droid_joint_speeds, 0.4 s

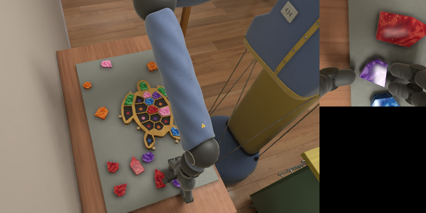R joints 93 -7 -118 88 -63 4 -78, 651 230 879, -1 -3 -100, -12 -99 3, 49, tips 0 -37 160, 15 35 161, -15 35 161. Torso joints 825. Camera 886 383 1813, -28 -46 -84, -91 42 8

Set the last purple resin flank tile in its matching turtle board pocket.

[0.00, 0.00, 0.01, 0.00, -0.01, 0.00, 0.04, 0.76, 0.000, 0.015, -0.001, 0.000, -0.018, -0.002, 0.000, -0.016, -0.001, 0.000]
